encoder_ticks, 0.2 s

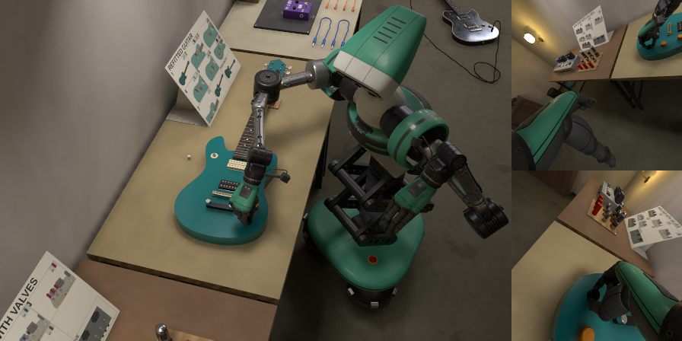R joints 110 13 -94 74 73 -57 37, 643 79 62, 1 -1 -100, 86 51 0, 7, tips 15 31 124, 16 61 125, 7 45 63, -10 43 56, -22 42 51. L joints 1 70 73 127 92 -113 20, 336 415 259, 0 0 -100, -100 0 0, 96, tips 15 12 123, 21 -106 124, 4 -106 125, -13 -107 122, -28 -104 102. Torso joints 142. Base. Camera 1082 996 1400, -31 -60 -74, -87 49 -3
3295,2195,973,2895,2875,1399,2471,7,15,31,124,16,61,125,7,45,63,-10,43,56,-22,42,51,2054,2845,2878,3498,3095,764,2274,96,15,12,123,21,-106,124,4,-106,125,-13,-107,122,-28,-104,102,142,0,0,2048

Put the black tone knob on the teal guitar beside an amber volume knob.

3288,2192,970,2890,2871,1403,2472,0,20,60,113,21,34,112,7,45,63,-10,43,56,-22,42,50,2053,2847,2876,3496,3094,766,2273,96,15,12,123,21,-106,124,4,-106,125,-13,-107,122,-28,-104,102,142,0,0,2048
